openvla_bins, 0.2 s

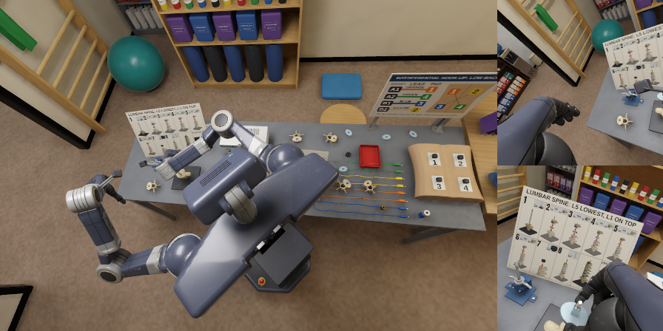R -390 -11 1235, -24 37 90, 5 -92 39, 16, tips 16 23 125, 15 65 126, 6 43 67, -10 42 59, -21 40 54. L -501 94 937, 14 39 91, 67 64 -38, 96, tips 15 12 123, 21 -106 124, 4 -106 125, -13 -107 122, -28 -104 102. Base. Camera 1305, -14 -39 -91

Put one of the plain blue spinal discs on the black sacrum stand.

131 137 149 128 127 128 4 128 128 128 128 128 128 128 128 128 128 128 128 128 128 128 128 128 128 128 128 128 255 128 128 128 128 128 128 128 128 128 128 128 128 128 128 128 128 128 128
